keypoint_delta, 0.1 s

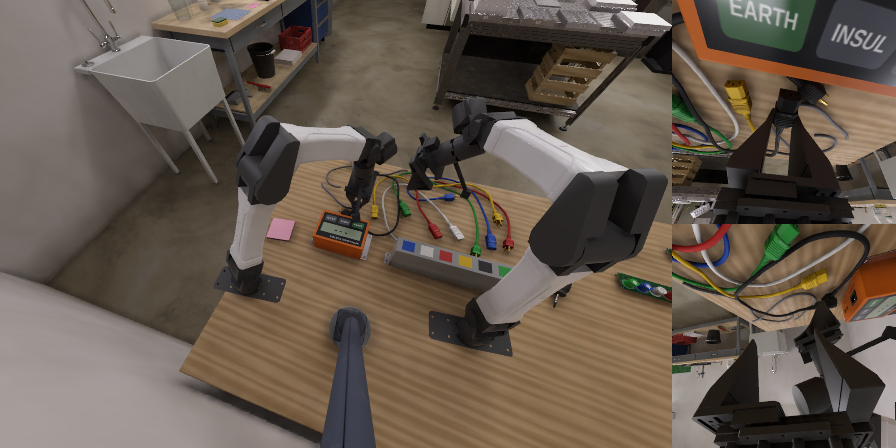R 233 484 478, -61 72 33, -42 6 -91, 75. L 70 586 460, 5 96 26, -95 -3 30, 25. Camera 632, 0 84 55, 100 0 0

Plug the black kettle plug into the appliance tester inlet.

R500500500500500500500500500 L498501495511501498492500504
